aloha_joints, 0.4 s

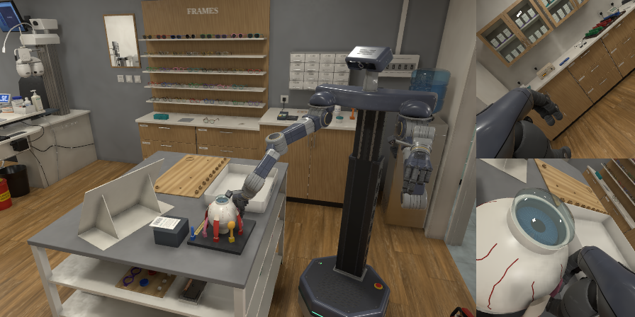R joints 16 74 -83 23 48 -101 126, 595 -356 923, -3 0 -100, -48 -88 2, 9, tips 14 32 124, 24 54 125, 6 59 125, -10 41 59, -21 41 53. L joints 24 36 -9 130 13 -105 4, 476 267 1171, 39 1 -92, -92 -10 -39, 39, tips 15 -20 124, 24 -74 125, 6 -73 125, -10 -40 66, -22 -39 59. Torso joints 658. Base. Camera 1598 343 1688, -76 -53 -38, -57 82 -2
[0.410, 0.626, -0.151, 2.266, 0.230, -1.826, 0.064, 0.40, 0.015, -0.020, 0.124, 0.024, -0.074, 0.125, 0.006, -0.073, 0.125, -0.010, -0.040, 0.066, -0.022, -0.039, 0.059, 0.274, 1.284, -1.456, 0.398, 0.837, -1.768, 2.197, 0.09, 0.014, 0.032, 0.124, 0.024, 0.054, 0.125, 0.006, 0.059, 0.125, -0.010, 0.041, 0.059, -0.021, 0.041, 0.053, 0.658, 0.000, 0.000, 0.000]

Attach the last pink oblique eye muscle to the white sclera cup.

[0.410, 0.626, -0.151, 2.265, 0.230, -1.826, 0.064, 0.40, 0.015, -0.020, 0.124, 0.024, -0.074, 0.125, 0.006, -0.074, 0.125, -0.010, -0.040, 0.066, -0.022, -0.039, 0.059, 0.255, 1.272, -1.453, 0.359, 0.832, -1.743, 2.191, 0.00, 0.014, 0.037, 0.122, 0.023, 0.054, 0.125, 0.006, 0.053, 0.123, -0.010, 0.041, 0.059, -0.021, 0.041, 0.053, 0.658, 0.000, 0.000, 0.000]
